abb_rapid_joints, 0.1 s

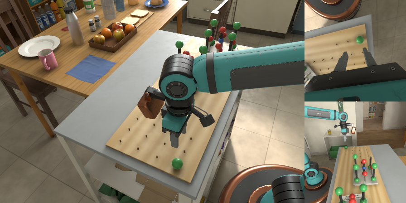R joints -17 -18 121 0 77 17, 452 117 137, 0 -1 -100, 0 100 -1, 46. Camera 288 502 689, 39 -61 -69, -88 -47 -7
MoveAbsJ [-16.9,-17.7,120.6,-0.4,77.1,17.2], vmax, fine, tool0;
g_MoveTo 45.9;

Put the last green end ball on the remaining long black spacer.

MoveAbsJ [-19.8,-16.6,125.0,0.0,71.5,19.9], vmax, fine, tool0;
